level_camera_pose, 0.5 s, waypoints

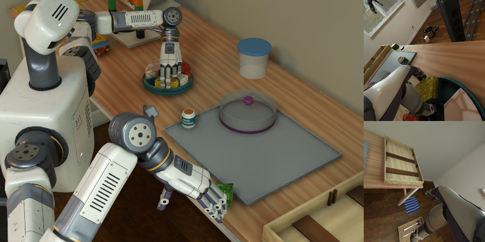R 11 823 825, 0 100 0, 100 0 -10, 96, tips 15 -12 123, 21 106 124, 4 106 125, -13 107 122, -28 104 102. L -64 1109 1760, 0 100 0, 2 0 100, 73, tips 15 -3 125, 24 -90 126, 6 -90 126, -10 -41 61, -22 -40 56. Base. Camera 1156, 0 59 81, 100 1 0
R503706456500600500600500490096t500500500i500500500m500500500r500500500l500500500 L484777690500600500502500600073t500500500i500500500m500500500r500500500l500500500 B500500500

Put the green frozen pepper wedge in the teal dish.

L488765677500600500491500600072m500499500r500500504l500500502
